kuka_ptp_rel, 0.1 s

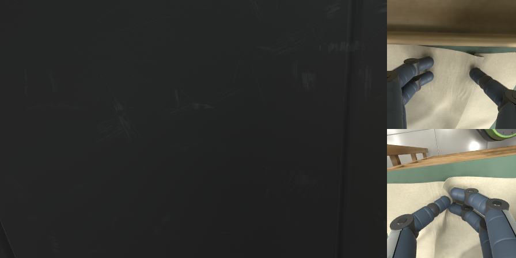R joints -36 20 72 -39 -84 -100, 542 31 15, 0 0 -100, -74 67 1, 0, tips 0 -10 143, 12 7 145, -12 2 145. L joints 2 34 49 34 -55 124, 716 189 18, 2 -2 -100, 74 -67 3, 50, tips 0 34 145, 12 -33 146, -12 -33 147. Torso joints 667. Base. Camera -263 -30 635, 93 11 -35, 7 -99 -12

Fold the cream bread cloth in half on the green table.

R: PTP_REL {A1 0.02, A2 0.06, A3 -0.11, A4 0.01, A5 0.04, A6 0.01}
R: GRIP(0.6)
L: PTP_REL {A1 0.01, A2 0.23, A3 -0.75, A4 0.22, A5 0.40, A6 -0.36}
L: GRIP(50.5)
